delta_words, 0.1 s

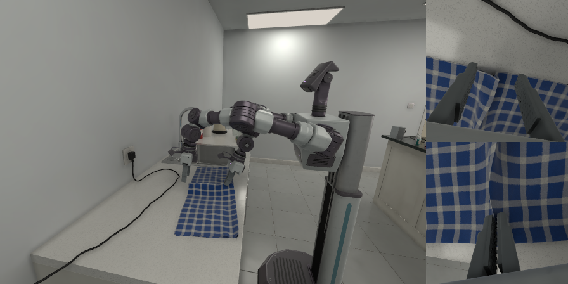R 65 438 828, -37 92 -7, -12 3 99, 5. L -130 409 849, -14 99 1, 8 0 100, 56. Camera 1387, 0 26 97, 100 -1 0

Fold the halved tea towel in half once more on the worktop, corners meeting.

R near 1 tipaway 0 open 2 L left 2 up 1 near 1 tipaway 0
